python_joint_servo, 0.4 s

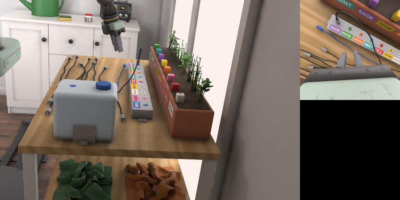R joints -4 28 11 114 -14 21 -6, 558 125 132, 30 7 -95, 51 -85 9, 23. Torso joints 515. Base. Camera 540 -1276 470, 12 92 -37, 99 -9 10
arm.servo_j([-0.078, 0.496, 0.194, 1.982, -0.250, 0.371, -0.100])
arm.gripper.move(0.023)
torso.move(0.515)
base.move(0.000, 0.000, 0.000)

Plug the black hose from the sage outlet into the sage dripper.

arm.servo_j([0.055, 0.551, 0.221, 1.873, -0.286, 0.691, -0.334])
